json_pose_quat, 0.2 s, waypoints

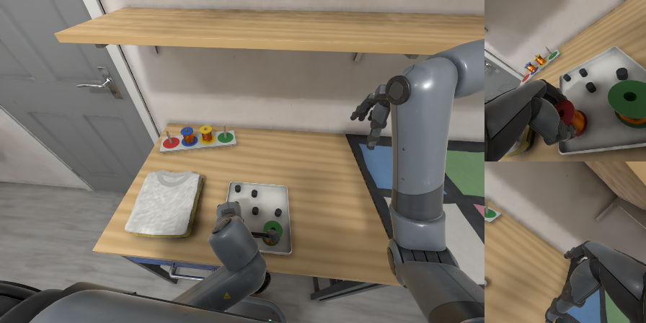R 556 -252 1092, 0 0 -100, 100 0 0, 96, tips 17 -13 122, 29 106 123, 6 107 125, -18 107 121. L 342 67 854, 1 -1 -100, -94 -35 0, 35, tips 17 -21 123, 26 -73 125, 6 -71 124, -13 -41 57. Base. Head 9 49. Camera 128 12 1401, 65 10 -75, 15 -99 0
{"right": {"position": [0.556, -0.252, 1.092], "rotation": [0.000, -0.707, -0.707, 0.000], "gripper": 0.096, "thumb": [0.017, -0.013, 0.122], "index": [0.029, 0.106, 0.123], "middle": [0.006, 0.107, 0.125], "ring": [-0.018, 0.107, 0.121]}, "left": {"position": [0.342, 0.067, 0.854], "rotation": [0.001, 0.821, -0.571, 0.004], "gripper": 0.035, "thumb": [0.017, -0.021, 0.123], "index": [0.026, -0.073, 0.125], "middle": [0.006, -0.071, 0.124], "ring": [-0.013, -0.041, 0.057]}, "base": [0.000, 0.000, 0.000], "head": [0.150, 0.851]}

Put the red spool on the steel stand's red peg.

{"left": {"position": [0.347, 0.069, 0.884], "rotation": [0.001, 0.821, -0.571, 0.005], "gripper": 0.020, "thumb": [0.018, -0.032, 0.121], "index": [0.025, -0.065, 0.124], "middle": [0.006, -0.066, 0.123], "ring": [-0.013, -0.041, 0.058]}, "head": [0.153, 0.851]}
